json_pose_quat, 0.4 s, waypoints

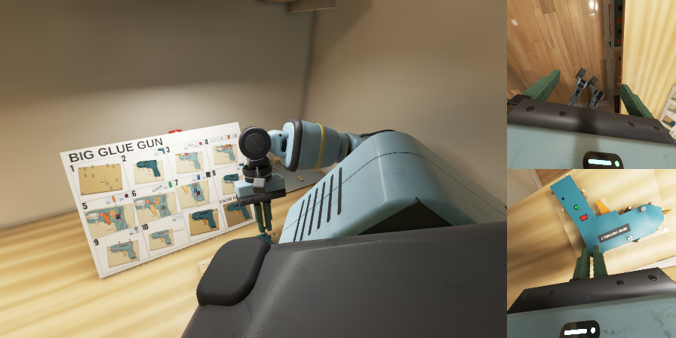R 258 -429 85, -24 27 -93, 81 58 -4, 8. L 456 252 280, 0 0 -100, 41 -91 0, 110. Base. Head -70 34. Camera 163 -84 490, 28 -78 -55, -94 -34 0
{"right": {"position": [0.258, -0.429, 0.085], "rotation": [0.170, -0.453, -0.873, -0.066], "gripper": 0.008}, "left": {"position": [0.456, 0.252, 0.280], "rotation": [0.002, 0.978, 0.209, -0.001], "gripper": 0.110}, "base": [0.000, 0.000, 0.000], "head": [-1.226, 0.585]}

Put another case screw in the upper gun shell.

{"right": {"position": [0.258, -0.429, 0.079], "gripper": 0.005}, "head": [-1.225, 0.585]}
